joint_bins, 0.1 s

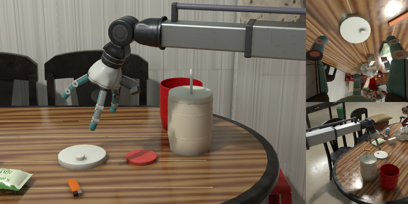R joints -72 188 188 0 -65 -60, 332 877 160, 13 40 -91, -68 70 21, 142, tips 0 -82 147, 71 41 147, -71 41 147. Torso joints 652. Camera -987 718 630, 95 -1 -32, -1 -100 0

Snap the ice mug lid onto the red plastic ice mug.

128 128 128 128 128 128 255 128 128 128 128 128 128 128 128 128 120
